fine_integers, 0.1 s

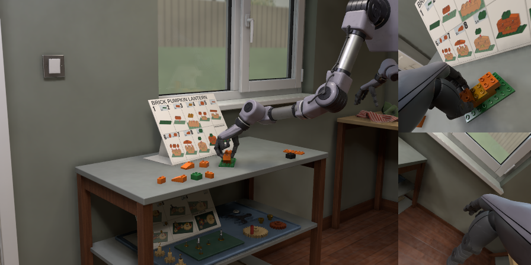R 365 -427 197, 0 0 -100, 100 0 0, 96, tips 15 -12 123, 26 105 124, 5 106 125, -16 106 122, -40 102 103. L 444 521 44, 1 1 -100, -78 -63 -1, 25, tips 15 -26 124, 22 -66 125, 5 -66 125, -12 -43 55, -28 -40 51. Base. Camera -871 1781 477, 75 -63 -18, -64 -77 0
36503,-42721,19732,-22212,-22212,-22,9600,1502,-1203,12307,2592,10541,12444,500,10632,12533,-1610,10616,12175,-3972,10201,10319,44445,52120,4369,-28253,13484,-77,2483,1459,-2627,12418,2221,-6633,12490,500,-6588,12491,-1178,-4280,5542,-2771,-3999,5071,0,0,0

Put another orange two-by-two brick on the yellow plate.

36439,-42834,19775,-22212,-22216,-1,9600,1499,-1201,12307,2592,10539,12445,500,10631,12533,-1610,10615,12175,-3972,10200,10320,43887,51770,3167,-28354,13491,-2,1039,2070,-6820,10516,2024,-4477,11712,500,-4441,11541,-1164,-4261,5563,-2745,-3985,5098,0,1,0
